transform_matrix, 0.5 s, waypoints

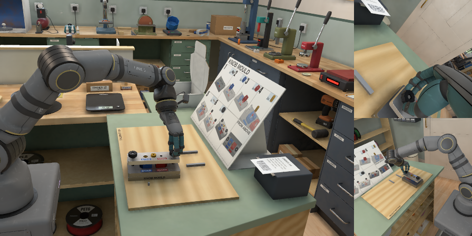R 518 24 939, 0 0 -100, 9 -100 0, 19, tips 8 23 104, 21 54 105, 5 57 105. Base. Camera 305 -785 1398, 24 89 -39, 97 -23 5
matrix: 0.996 0.093 -0.001 0.518 0.093 -0.996 0.004 0.024 -0.001 -0.004 -1.000 0.939; gripper: 0.019; thumb: 0.008 0.023 0.104; index: 0.021 0.054 0.105; middle: 0.005 0.057 0.105
base: 0.000 0.000 0.000

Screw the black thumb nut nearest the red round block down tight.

matrix: 0.996 0.090 -0.002 0.518 0.090 -0.996 0.005 0.024 -0.002 -0.006 -1.000 0.940; gripper: 0.036; thumb: 0.010 0.014 0.104; index: 0.020 0.064 0.105; middle: 0.005 0.064 0.105
